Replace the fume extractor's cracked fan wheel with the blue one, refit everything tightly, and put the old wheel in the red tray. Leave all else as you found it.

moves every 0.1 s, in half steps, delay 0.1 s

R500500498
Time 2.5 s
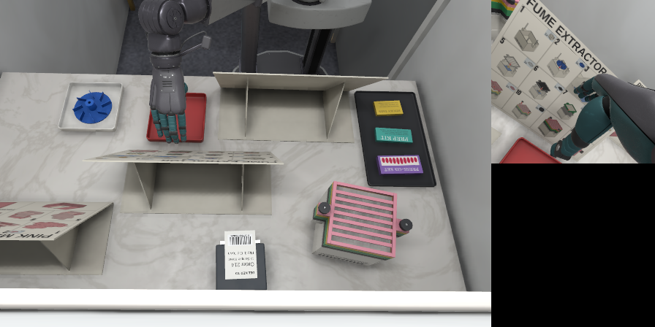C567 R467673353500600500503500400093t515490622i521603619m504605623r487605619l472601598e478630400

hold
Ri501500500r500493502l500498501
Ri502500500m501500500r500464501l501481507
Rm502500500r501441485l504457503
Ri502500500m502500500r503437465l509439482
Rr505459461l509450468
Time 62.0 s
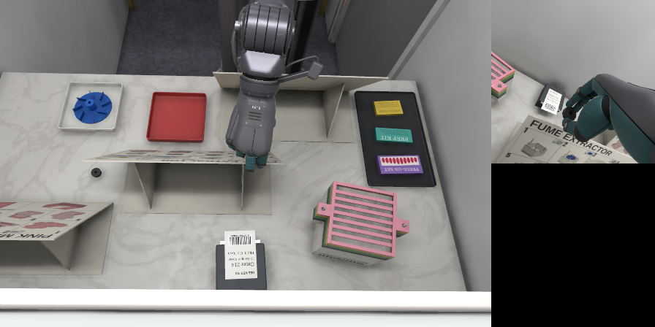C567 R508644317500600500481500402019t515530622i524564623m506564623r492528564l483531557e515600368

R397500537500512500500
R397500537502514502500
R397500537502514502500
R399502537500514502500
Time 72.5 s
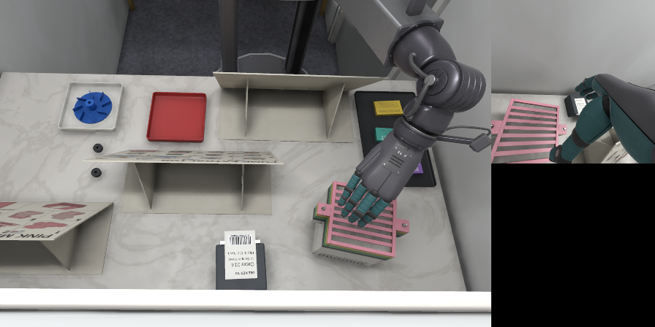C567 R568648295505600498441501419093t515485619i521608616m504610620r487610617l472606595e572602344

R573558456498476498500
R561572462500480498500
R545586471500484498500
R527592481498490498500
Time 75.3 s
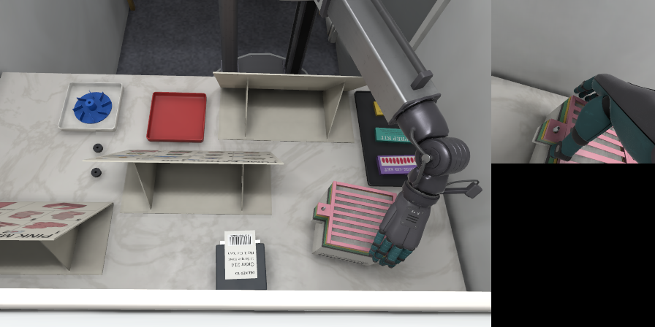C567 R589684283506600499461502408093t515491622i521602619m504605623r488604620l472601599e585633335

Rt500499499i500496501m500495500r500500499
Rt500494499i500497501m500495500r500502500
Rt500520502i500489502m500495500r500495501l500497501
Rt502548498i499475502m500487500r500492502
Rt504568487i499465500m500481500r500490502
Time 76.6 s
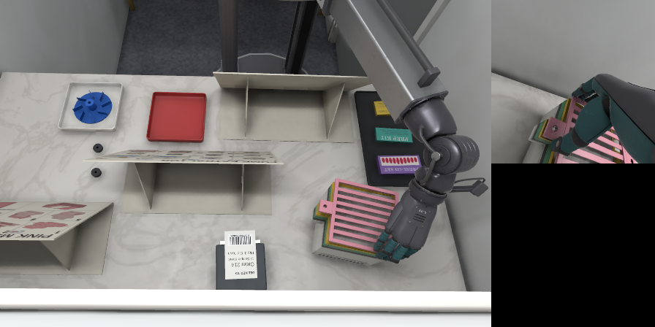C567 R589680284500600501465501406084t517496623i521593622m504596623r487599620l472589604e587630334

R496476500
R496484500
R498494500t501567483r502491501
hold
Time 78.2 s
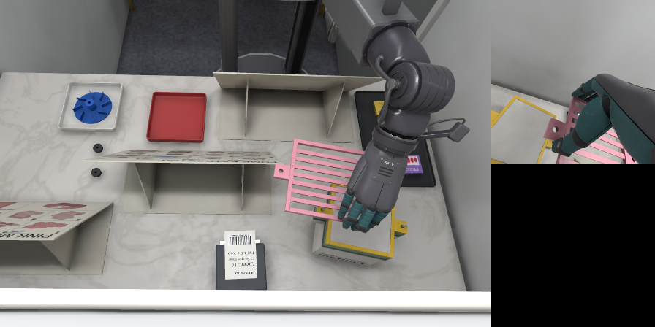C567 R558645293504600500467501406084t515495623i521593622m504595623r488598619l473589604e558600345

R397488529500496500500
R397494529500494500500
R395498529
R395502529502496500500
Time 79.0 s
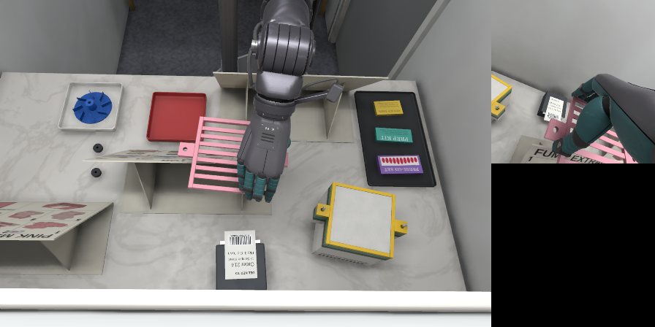C567 R514642306505600500475502403084t514495623i521593622m504595623r488599619l473589604e517598358

R395502529502496500500
R397504529502496500500
R399504529500496500500t504566484r500489502
R399502529500496500500
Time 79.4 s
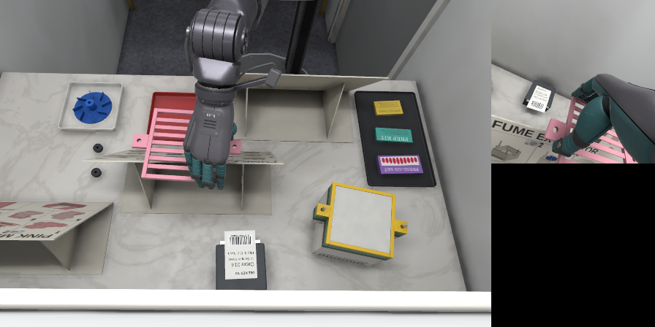C567 R492643312506600501478502402084t514495623i521593622m504595623r488599619l473589604e497599363

R399502529502496500500
R399504527502494500500
R397504527500494500500
R397502529500496502500
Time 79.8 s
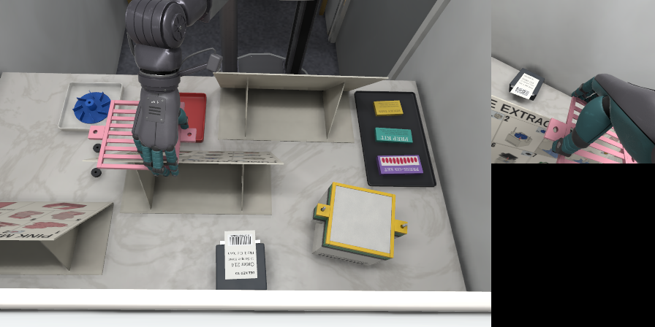C567 R470644319507600501482503402084t514495623i521593622m504595623r487598620l473589604e477599369

R399502529500496502500
R401502529500496500500
R399502529502496500500
R397502527502494500500
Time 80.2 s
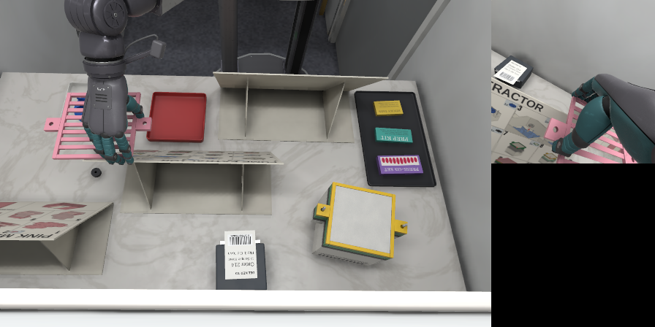C567 R447644325507600501485502401084t515495623i521593622m504595623r487598620l473589604e457600374

R399504527500494500500
R401510529500496500500
R401516529500496500500
R405530527502496500500t505566484r501490501
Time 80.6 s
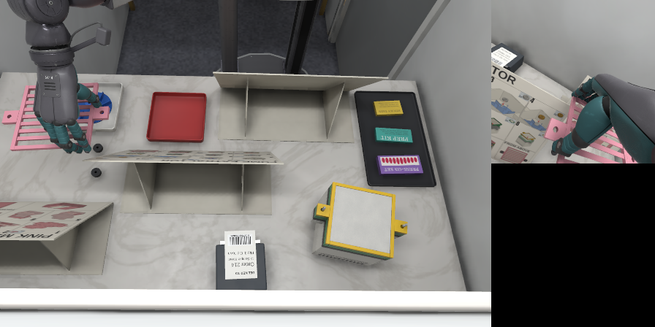C567 R425646332507600502490502401084t515495623i521593622m504595623r487598620l473589604e436600378

R413546527502496500500
R427566524500496500500
R447582518500496498500
R470594513502496498500
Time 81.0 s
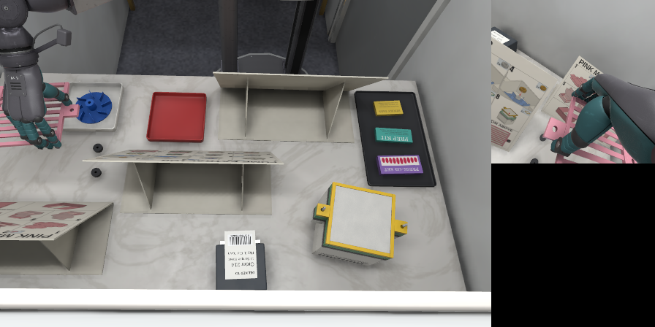C567 R406656338509600502493503400084t516495623i521593622m504595623r487598620l473589604e418609382

R484602509
R500602504500498500500
R512602502
R516604501500498498500
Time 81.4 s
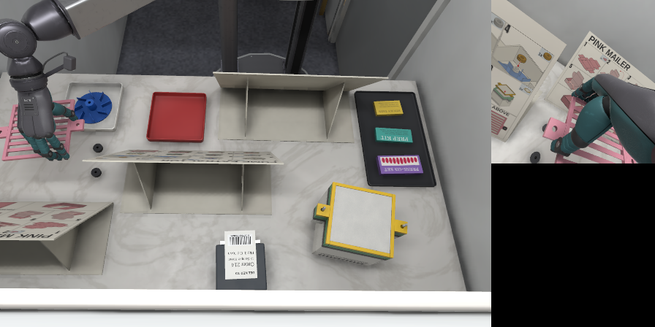C567 R402677340510599503495503400084t517495623i521593622m504595623r487598620l473589604e412628384

R516604501
R514602500t502566484i499461498m501477498r501490501
R514596500502500500500
R512582500
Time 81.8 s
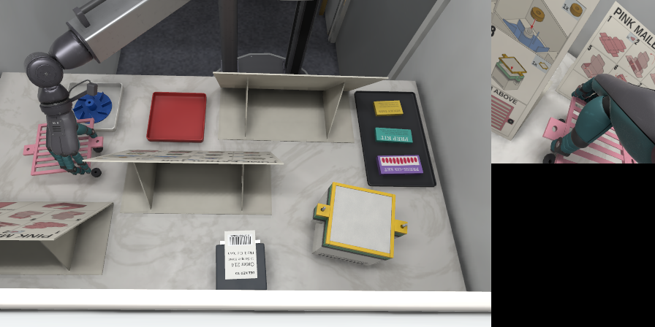C567 R405700341512599503496503400084t517495623i521593622m504595623r487598620l473589604e414648384

R508566500500498500500
R504536500
Rt501565484r500489501
hold
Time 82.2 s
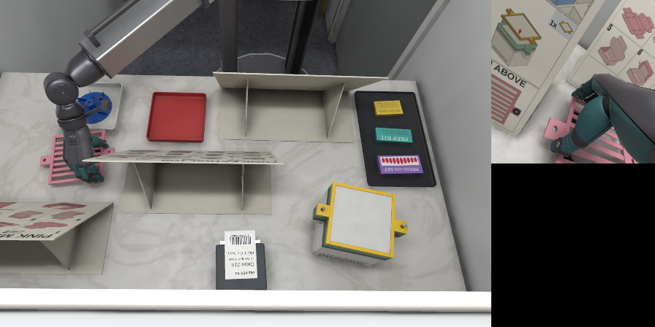C567 R406715341512599503497504400084t516495623i521593622m504595623r488598619l473589604e415660384

hold
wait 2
R504500498
hold
hold
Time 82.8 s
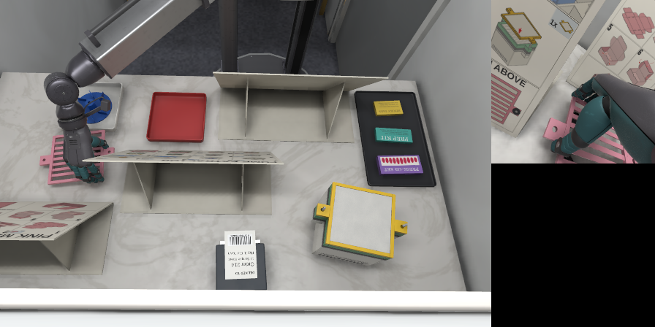C567 R406715341512599503497504400084t516495623i521592622m504595623r487597619l473589604e415660384

hold
R502510498500502496500
R502522496500502494500
R500524496t500565484r501488502
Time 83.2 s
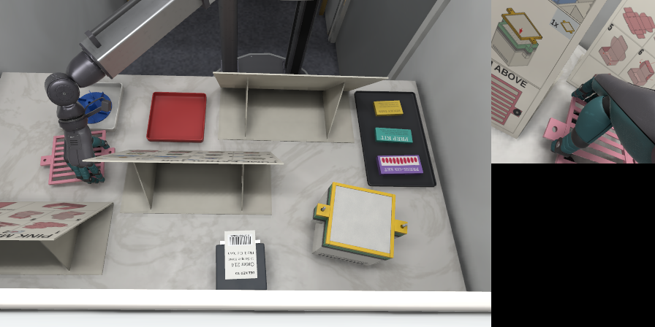C567 R407715341512599503497504400084t516495623i521592622m504595623r487597619l473589604e415661384

R500518498
hold
Rm501477498r501489502
hold
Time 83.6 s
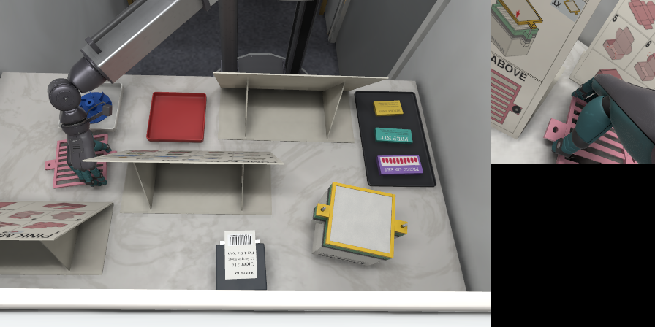C567 R407720341515599503497504400084t515495623i521592622m504595623r487598620l473589604e414665384

hold
R502502500t500535499i499481502m501488500r500494501
Rt501500500i499500500m499500500r500499500
R500500498t500499500i500501500m500501500r500501500l500501500
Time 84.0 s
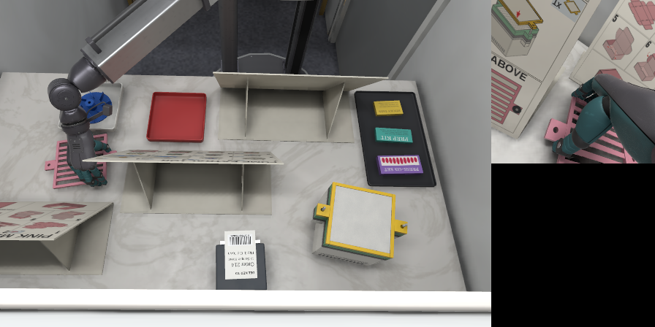C567 R407720341515599503497504400084t514495623i521592622m504595623r488598620l473589604e415665384

R500498498
Rt500501500i500501500m500501500r500501500l500502499
Ri500501500m500501500r500501500
R502498498t500497498i500505499m500505500r500504500l500504498
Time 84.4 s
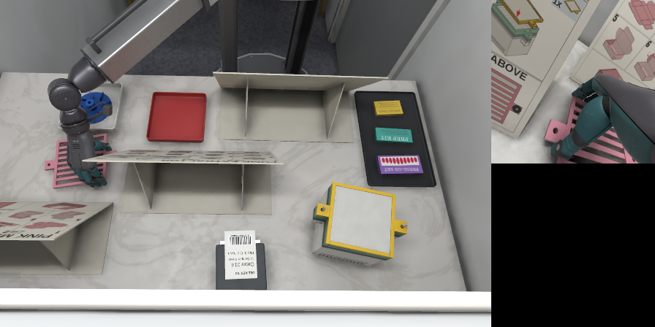C567 R407720341515599503497504400089t515491622i521594622m504597623r488600620l472590604e415665384

R502490498t504490494i500512496m500512497r500510497l500509496
R502462496t500487493i500515494m500512497l500510495
R502432492t497492496i500510495l500509495
R505412482t498498499i500504498r500503499
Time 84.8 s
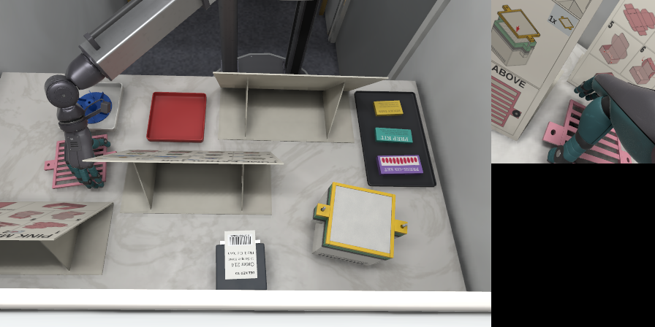C567 R407714340515599503497504400093t516481617i521607618m504608621r488609617l472600599e415661384

R507402470t502502501l499505497
R507400462500502500500t504503502l499504497
R507400458t500503502
R509402456500500502500t500503502
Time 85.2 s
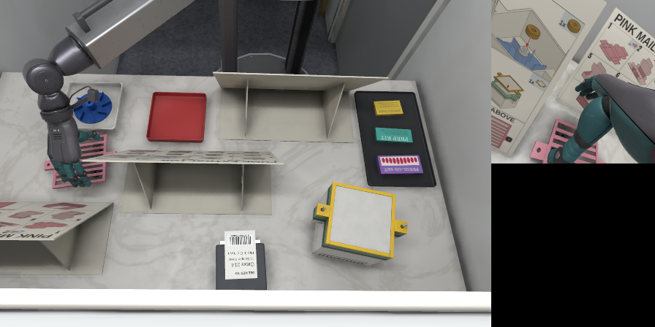C567 R408693334514599503496504400093t517482618i521609617m504610620r487611617l472606596e416644379

R511404454500500502500t498502501
R521406455
R531408453498502502500
R545414455
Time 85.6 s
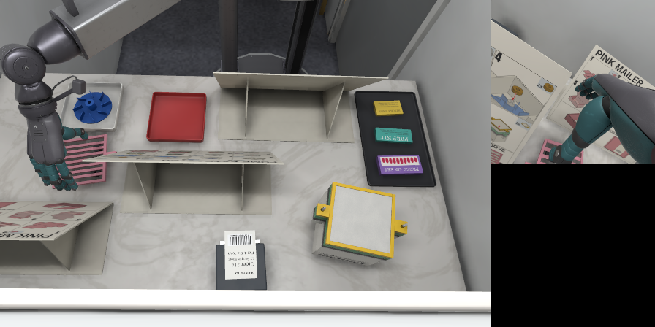C567 R411672324513599503496504400093t515485619i521609617m504610620r487611617l471606595e418625370

R559422456
R573434458
R583446463500502502500
R593456467
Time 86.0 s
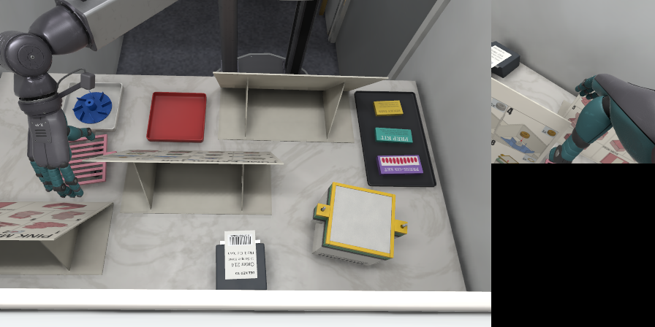C567 R425656315512599502495503400093t515485619i521609617m504610620r487611617l471606595e429610362

R599466469
R601476473
R601482475500500502500
R605484475
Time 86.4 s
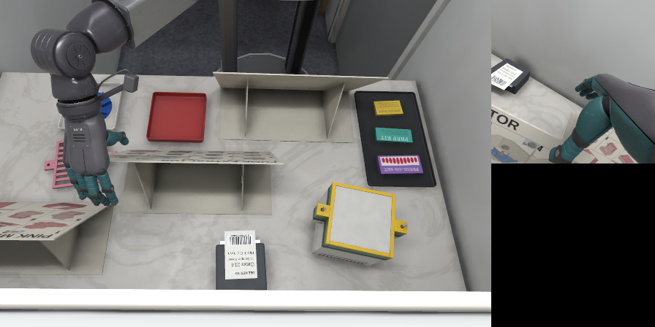C567 R446649309511599502494503400093t515485619i521609617m504610620r487611617l471606595e449604358

R607486477
R605488477
R605490477498500500500
R607494477498502500500
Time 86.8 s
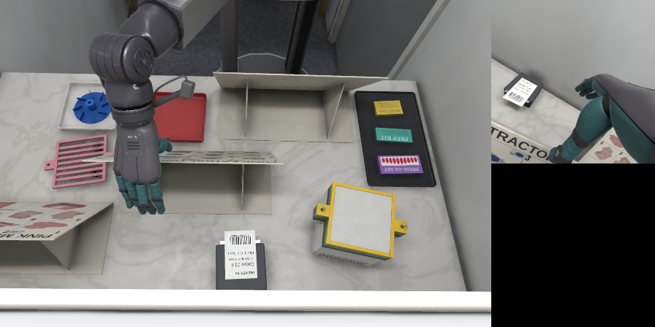C567 R469646304510599502494503400093t515485619i521609617m504610620r487611617l471606595e469601354

R605498477500504500500
R605504477500504500500
R605508479500504500500
R605512481500504500500
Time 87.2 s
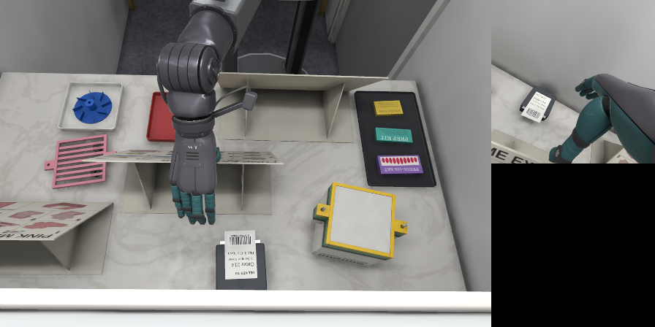C567 R492646299510600501491502400093t515485619i521609617m504610620r487611617l471606595e490601351

R605516479500506500500
R605522479500508502500
R601526481500508502500
R601530483498508500500
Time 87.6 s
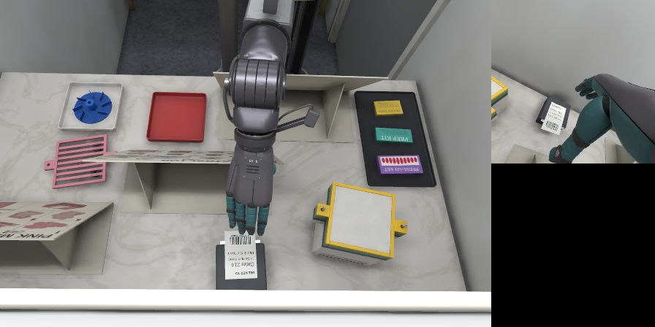C567 R515650295508600501486503401093t515485619i521609617m504610620r487611617l471606595e511604347

R599532483498508500500
R599536483500510500500
R599536483500510500500
R599538483500510500500
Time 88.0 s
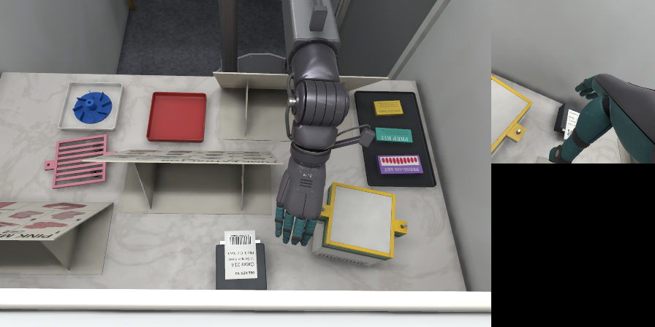C567 R534657292508600500480502402093t515485619i521609617m504610620r487611617l471606595e532610345

R599536483500510500500
R599536483500510500500
R597538483500510500500
R599538483500510502500
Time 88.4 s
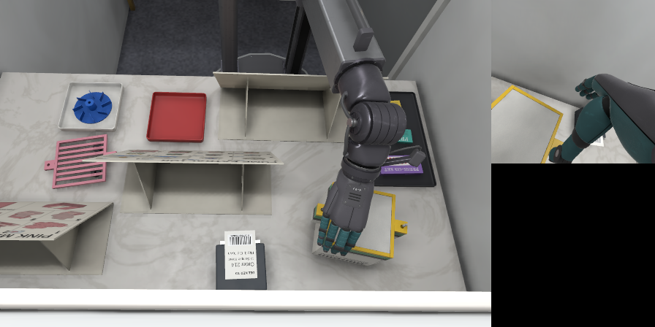C567 R559666288508600500471502404093t515485619i521609617m504610620r487611617l471606595e553617341

R599536483500510502500
R595536483500510500500
R591536485498508500500
R568540488498506500500
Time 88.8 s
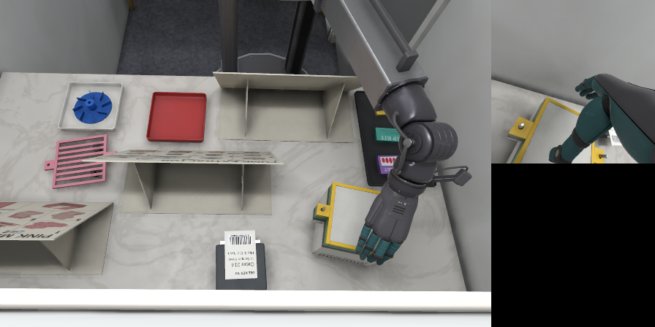C567 R580674284507600499464502407093t515485619i521609617m504610620r487611617l471606595e574624337

R546542491500504500500
R520526497
hold
R498500500
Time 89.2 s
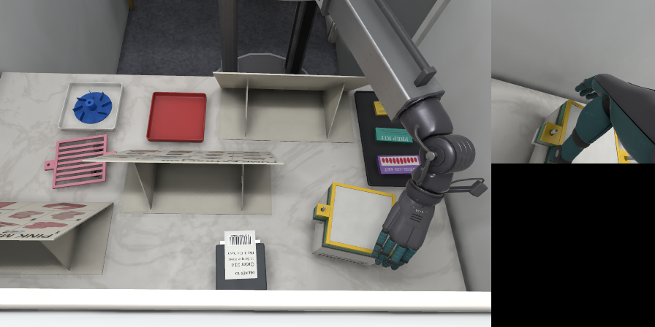C567 R589681283506600499461502408093t515485619i521609617m504610620r487611617l471606595e585631335

hold
hold
hold
R494498500
hold
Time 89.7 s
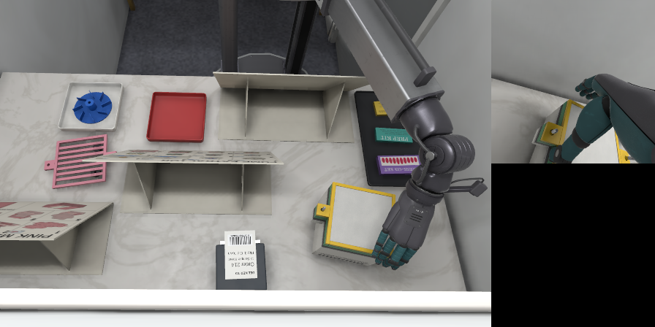C567 R589681283506600499462502408093t515485619i521609617m504610620r487611617l471606595e585631335

hold
R496500500
hold
hold
R498518500500502500500
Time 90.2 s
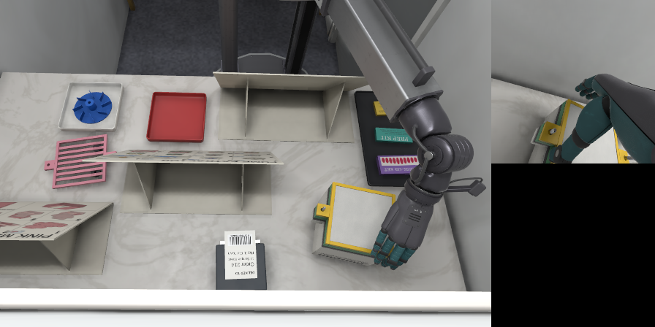C567 R588681283506600499462502408093t515485619i521609617m504610620r487611617l471606595e584631335

R498534500500504500500
R498524498
R498508498
hold
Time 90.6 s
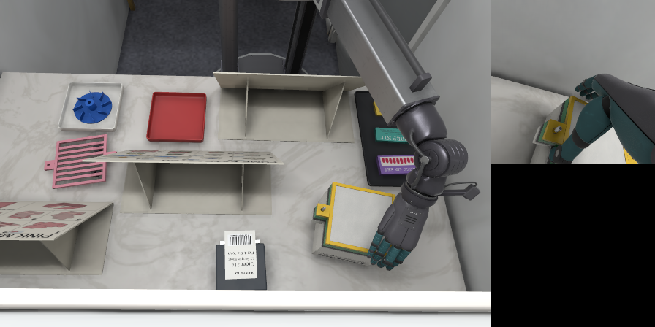C567 R588686283506600499460501408093t515485619i521609617m504610620r487611617l471606595e585635335

hold
Rt500502501i500496502m500498501r500497502l500495503
Rt500505502i500493503m500495502r500493503l500493505
Rt500509503i500490504m500491503r500490502l501491505
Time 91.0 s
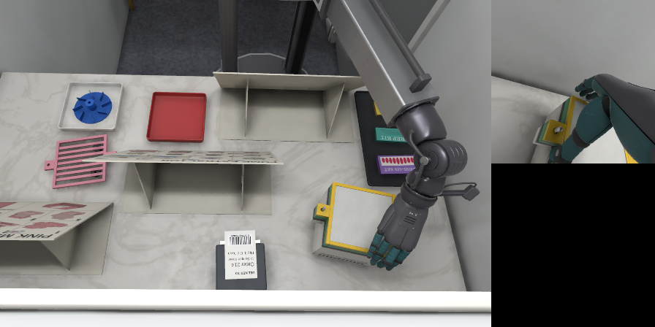C567 R588686283506600499460501408093t515485619i521608617m504610621r487610617l471606596e585635334

Rt500511502i500490504m500489502r500489501l501492504
Rt500509501i500492502m500490500r500495500
Rt500495499i500497501m500496500r500495500
Rt500496499i500501500m500501500r500499500l500499501
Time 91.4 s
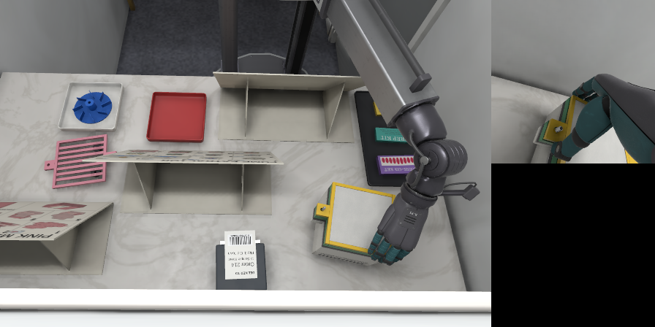C567 R589686283506600499460502408089t515492621i521596621m504597623r487600619l472595601e585635335

Rt500522503i500489502m500495501r500495501l500498501
Rt502551498i499474502m500486500r500492501l500500501
Rt505569487i499464500m500479499r500489502l500498501
R498498500r501488502
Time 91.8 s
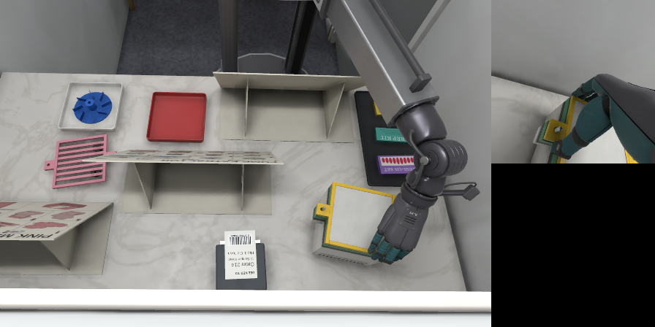C567 R589686283506600499460502408086t514494622i521593622m504596623r487599619l472594602e585635335

R500496500500496504500t506568484i499463499m500478498l500496501
R502492500502492508500i499462498l500496501
R500488500502494508500m500477498l500497501
R498486500t503568483
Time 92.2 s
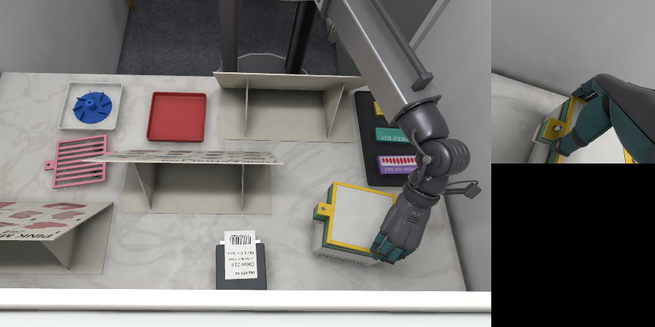C567 R589685283503600500464501407084t517495623i521593622m504595623r487598620l472590604e586634335

R498482500500500502500
R496476500
R496474500
R496474500
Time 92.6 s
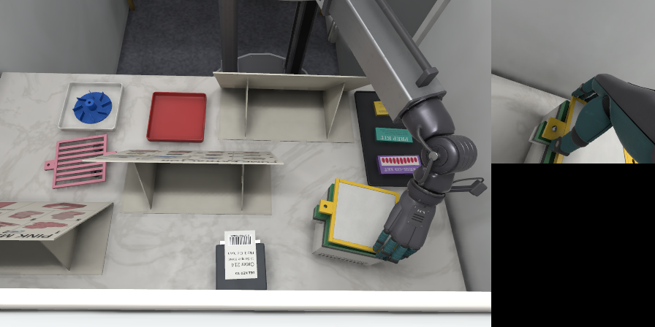C567 R589681283501600500464500407084t517495623i521593622m503595623r487598620l472589604e586631335

R498476500t501567483m501478498
R498478500
R498484500
Rt500567483
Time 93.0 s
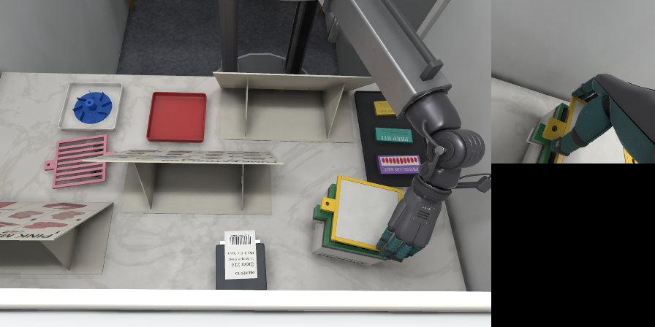C567 R589676283501600500464500407084t517495623i521593622m504595623r487598620l472589604e586627335

hold
hold
R490466502
R478432507
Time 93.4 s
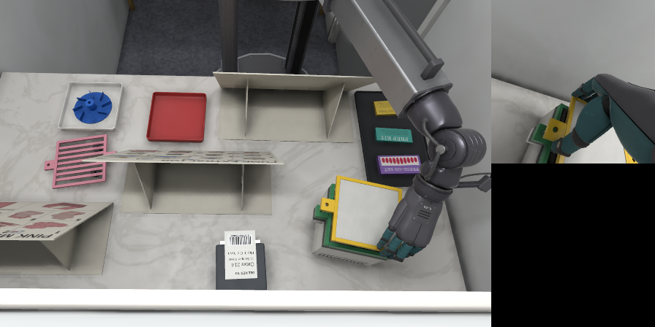C567 R588675284501600500464501407084t515495623i521593622m504595623r487598620l472589604e586626335

R458418515500496500500
R439420522500492498500
R427424526500492498500
R419430529500492498500
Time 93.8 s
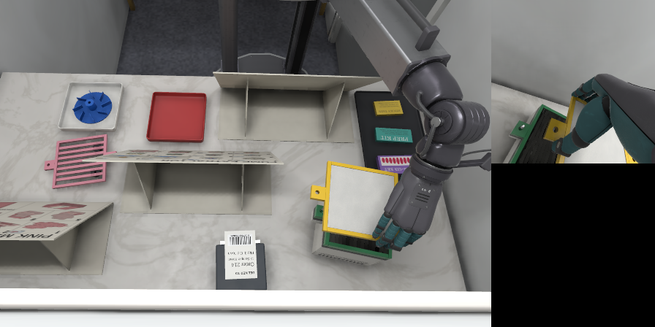C567 R579658287502600500468500405084t515495623i521593622m504595623r487598620l472589604e578612338

R413438531502492498500
R409446531502492496500
R405454531500492496500
R401462531500492498500
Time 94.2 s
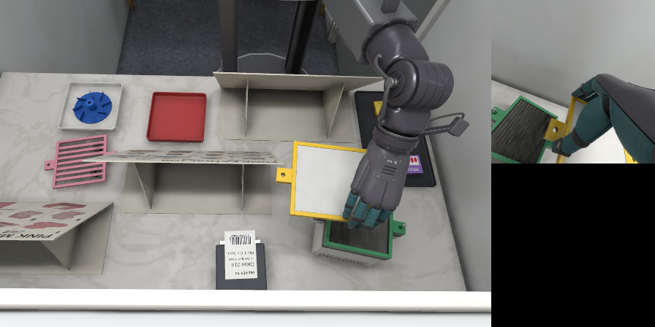C567 R560644294505600500474501404084t515495623i521593622m504595623r487598620l472589604e560601345

R401472531500494500500
R399482533502494500500
R397488533502496498500
R395494533500496498500
